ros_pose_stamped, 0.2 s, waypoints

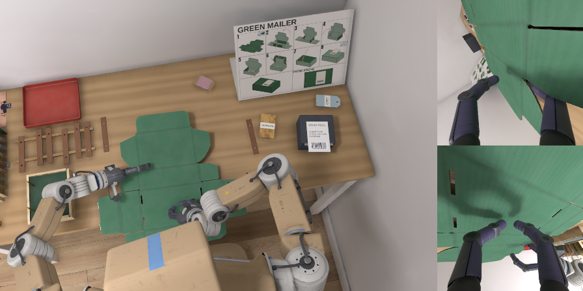R 326 2 34, 48 36 -80, -39 90 17, 12, tips 0 -15 146, 0 14 146. L 483 97 53, 28 -84 -46, 27 53 -81, 40, tips 0 28 146, 0 -28 146. Base. Camera 9 -77 1438, 34 -7 -94, -18 -98 0
right_pose: {position: {x: 0.3260, y: 0.0021, z: 0.0344}, orientation: {x: -0.168, y: 0.934, z: 0.142, w: 0.280}}
right_gripper: {position: 0.0123}
right_thumb: {thumb_x: 0.0000, thumb_y: -0.0148, thumb_z: 0.1458}
right_index: {index_x: 0.0000, index_y: 0.0141, index_z: 0.1465}
left_pose: {position: {x: 0.4830, y: 0.0971, z: 0.0532}, orientation: {x: 0.047, y: 0.853, z: -0.484, w: 0.191}}
left_gripper: {position: 0.0395}
left_thumb: {thumb_x: 0.0000, thumb_y: 0.0284, thumb_z: 0.1461}
left_index: {index_x: 0.0000, index_y: -0.0277, index_z: 0.1461}
base: {forward: 0.0000, left: 0.0000, turn_left: 0.000}

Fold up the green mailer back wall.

right_pose: {position: {x: 0.3293, y: 0.0117, z: 0.0383}, orientation: {x: -0.093, y: 0.936, z: 0.169, w: 0.296}}
right_gripper: {position: 0.0127}
right_thumb: {thumb_x: 0.0000, thumb_y: -0.0150, thumb_z: 0.1459}
right_index: {index_x: 0.0000, index_y: 0.0137, index_z: 0.1462}
left_pose: {position: {x: 0.4831, y: 0.0972, z: 0.0530}, orientation: {x: 0.048, y: 0.852, z: -0.484, w: 0.192}}
left_gripper: {position: 0.0390}
left_thumb: {thumb_x: 0.0000, thumb_y: 0.0283, thumb_z: 0.1460}
left_index: {index_x: 0.0000, index_y: -0.0284, index_z: 0.1460}
